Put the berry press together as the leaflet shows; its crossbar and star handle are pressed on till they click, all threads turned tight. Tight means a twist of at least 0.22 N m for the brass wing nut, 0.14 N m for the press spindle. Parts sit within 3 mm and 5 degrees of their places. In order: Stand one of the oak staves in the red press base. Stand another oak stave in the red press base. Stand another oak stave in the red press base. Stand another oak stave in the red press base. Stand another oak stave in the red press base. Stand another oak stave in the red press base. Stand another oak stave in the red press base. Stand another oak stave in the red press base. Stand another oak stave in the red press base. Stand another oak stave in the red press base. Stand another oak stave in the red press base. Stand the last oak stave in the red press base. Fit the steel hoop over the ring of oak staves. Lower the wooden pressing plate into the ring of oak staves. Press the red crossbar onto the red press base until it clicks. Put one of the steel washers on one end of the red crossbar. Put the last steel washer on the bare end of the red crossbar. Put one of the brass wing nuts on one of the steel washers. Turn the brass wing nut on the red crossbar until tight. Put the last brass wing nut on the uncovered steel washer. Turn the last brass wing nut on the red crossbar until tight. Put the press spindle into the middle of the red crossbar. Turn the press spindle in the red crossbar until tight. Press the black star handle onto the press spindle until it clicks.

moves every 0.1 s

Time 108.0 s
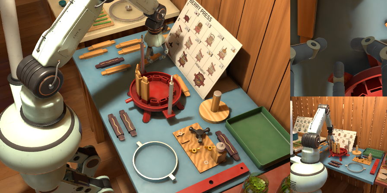C547 R505764558500600500541500409040t500472647i524514647m476514646e464642509

R451521513501516500500
R455520511500515500500
R462518508500512501500
R478511505500507501500
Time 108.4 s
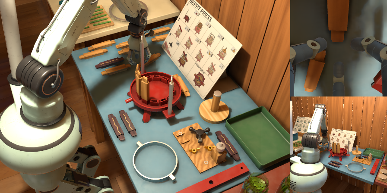C547 R487772562500600500522500402040t500472647i524514647m476514646e458641515

R493503501
R500500500
hold
R501502500
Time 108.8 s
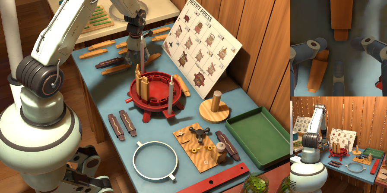C547 R487772563500600500521500402040t500472647i524514647m476514646e457642516

R502512499
R503522498
R503522498
R502516500
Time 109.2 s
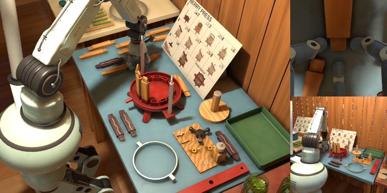C547 R488781562500600500521500402040t500472647i524514647m476514646e460646518

R500508500
hold
hold
R500501500t500506500i495497500m504497500
Rt500502500i499499500m501499500
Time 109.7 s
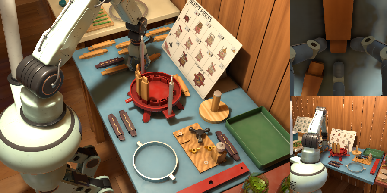C547 R488782562500600500521500402039t500473647i524514646m477514646e460648519

Rt500505498i494497498m506497498
Rt500507497i491495496m509495496
R500499500m509495497
R500488500t500505499i494497498
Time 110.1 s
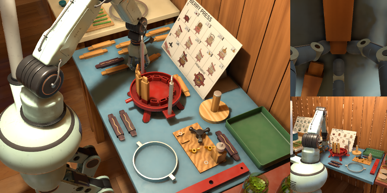C547 R488782562500600500522500402023t500479645i517511644m485509644e460648519

R500477500i496497499
R500469500t500504499i496496499
R499465500i496495499m501499500
R499465500t500505499
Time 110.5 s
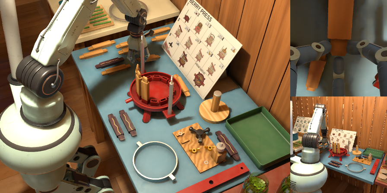C547 R488769562500600500522500402020t500480645i516511645m487507643e457640514

R500465500i496494498m501499500
R500468499m501499500
R500471500t500506498i495493497m502499500
R500476500
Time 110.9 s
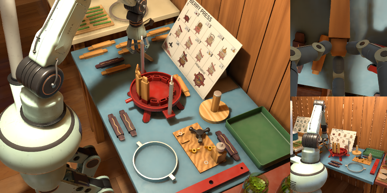C547 R487756562500600500521500402019t500480646i516511645m488506643e452632508

R500478500
R500478500
R500480500
R500488500
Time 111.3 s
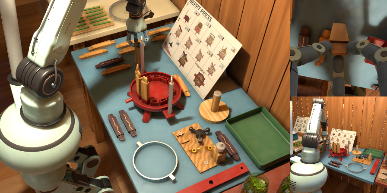C547 R487745562500600500522500402018t500481646i516511645m490506643e450628504

hold
R501500500
hold
R501497499t500506497i494491496m501499499
